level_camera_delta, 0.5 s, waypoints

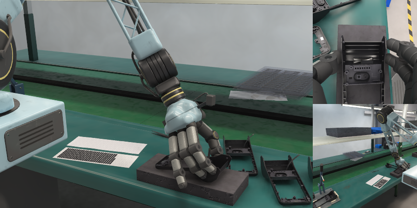R 122 462 928, 45 81 -38, -56 -7 -82, 76, tips 0 -53 176, 30 46 178, 0 46 178, -30 95 176. Camera 529, -1 31 95, 100 2 0

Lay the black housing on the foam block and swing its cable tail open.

R491469504500500500522t500490500i500513500m500512500r500522487
